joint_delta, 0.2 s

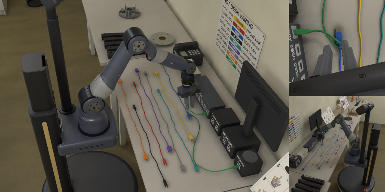R joints -3 42 79 -19 58 91, 566 -31 68, 6 -27 -96, -98 -21 0, 20. Torso joints 383. Base. Camera -40 -1261 1280, 21 73 -65, 97 -26 2

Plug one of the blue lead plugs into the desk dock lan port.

R489518494484517607500 B500500500
